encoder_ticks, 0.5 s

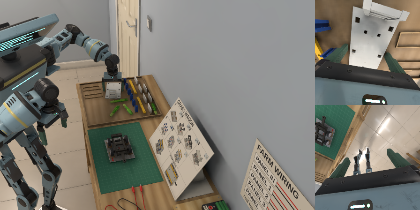R joints 114 38 -67 100 -80 115 -115, 458 -195 330, 0 0 -100, 0 -100 0, 110. L joints 111 108 -117 110 80 -68 -58, 246 587 17, 0 0 -100, -88 -48 0, 109. Torso joints 473. Base. Camera 1216 -944 1220, -32 74 -59, 91 42 5
3343,2477,1282,3182,1139,3356,742,110,3315,3279,717,3298,2964,1269,1392,109,473,0,0,2048

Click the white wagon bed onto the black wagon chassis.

3343,2477,1282,3182,1139,3356,742,110,3314,3280,720,3299,2964,1267,1392,86,473,0,0,2048
